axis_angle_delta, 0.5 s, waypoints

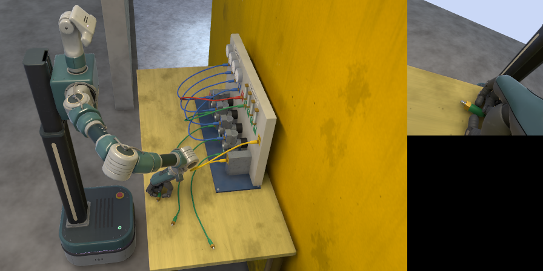R 341 -365 -4, -5 -23 -97, -97 22 0, 7, tips 17 31 106, 18 63 108, 6 43 74, -10 40 66, -21 39 60. Base. Camera 310 -1386 1295, 14 72 -68, 99 -15 5

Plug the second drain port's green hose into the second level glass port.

position: 0.0 -0.1 -0.1; gripper: 0.0; thumb: 0.1 0.9 -0.3; index: 0.2 -1.1 -0.4; middle: 0.0 0.0 -0.1; ring: 0.0 0.0 -0.2; little: 0.0 0.0 -0.1
base: 0.0 0.0 0.0
